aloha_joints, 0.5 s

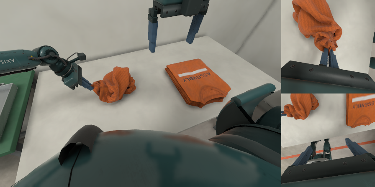R joints 137 55 -108 116 -57 98 -120, 351 -223 1214, 0 0 -100, 0 -100 0, 110. L joints 96 24 -118 75 -55 52 -57, 536 59 954, -3 -41 -91, -100 6 0, 5. Torso joints 459. Base. Head -22 52. Camera 99 -28 1379, 57 -23 -79, -37 -93 0
[1.678, 0.414, -2.054, 1.316, -0.967, 0.909, -0.997, 0.05, 2.388, 0.953, -1.881, 2.031, -0.998, 1.704, -2.099, 1.00, 0.459, 0.000, 0.000, 0.000, -0.384, 0.909]

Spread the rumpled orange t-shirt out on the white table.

[1.824, 0.558, -1.957, 1.464, -0.854, 0.930, -0.920, 0.00, 2.388, 0.953, -1.881, 2.031, -0.998, 1.704, -2.098, 1.00, 0.459, 0.000, 0.000, 0.000, -0.383, 0.906]
